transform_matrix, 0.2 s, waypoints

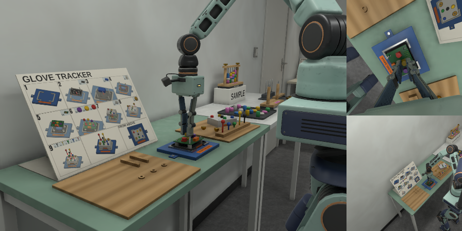R 432 -10 889, -1 1 -100, 98 -20 -1, 14. Base. Camera -53 812 1147, 54 -82 -22, -83 -55 1
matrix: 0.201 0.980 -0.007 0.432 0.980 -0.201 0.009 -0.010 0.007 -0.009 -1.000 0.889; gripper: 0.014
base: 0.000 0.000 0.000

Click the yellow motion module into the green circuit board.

matrix: 0.202 0.979 -0.005 0.432 0.979 -0.202 0.008 -0.010 0.007 -0.007 -1.000 0.887; gripper: 0.007
